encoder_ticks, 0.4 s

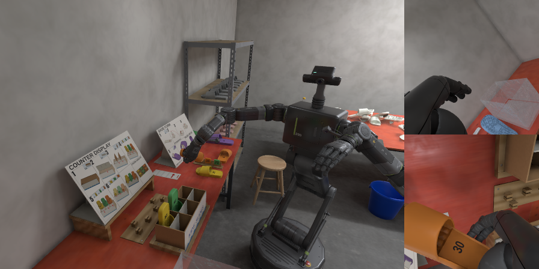R joints 88 41 -88 64 53 -89 -43, 585 -459 221, -9 -91 -42, 47 33 -82, 44, tips 15 19 124, 23 79 125, 6 78 124, -10 43 56, -22 42 51. L joints 61 54 -29 122 41 -76 40, 532 255 426, 57 -6 -82, -82 9 -57, 96, tips 15 12 123, 21 -106 124, 4 -106 125, -13 -107 122, -28 -104 102. Torso joints 320. Base. Camera 1338 489 867, -62 -67 -40, -74 67 2
3044,2509,1047,2771,2651,1033,1553,44,15,19,124,23,79,125,6,78,124,-10,43,56,-22,42,51,2741,2657,1722,3433,2514,1181,2499,96,15,12,123,21,-106,124,4,-106,125,-13,-107,122,-28,-104,102,320,0,0,2048

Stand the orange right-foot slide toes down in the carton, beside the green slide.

3052,2431,1027,2808,2439,1134,1785,30,16,46,117,22,65,123,5,65,121,-10,43,56,-21,42,51,2742,2658,1722,3434,2515,1180,2499,96,15,12,123,21,-106,124,4,-106,125,-13,-107,122,-28,-104,102,320,0,0,2048
